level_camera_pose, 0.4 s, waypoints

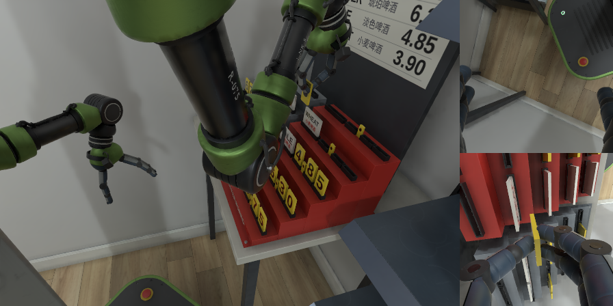R 191 270 600, -13 99 12, -96 -9 -27, 0, tips 0 -9 145, 12 8 146, -12 8 146. L -291 577 565, 44 89 -13, -82 35 -46, 126, tips 0 75 145, 12 -74 147, -12 -74 147. Base. Camera 549, 1 62 78, 100 -1 0
R548567400487599512404491473000t500500500i500500500m500500500 L427644391544589487418535454126t500500500i500500500m500500500 B500500500

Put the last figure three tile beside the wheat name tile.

R559575382487598511404490473001t500513493i500489495m500489495 L427644391544589487418534454126
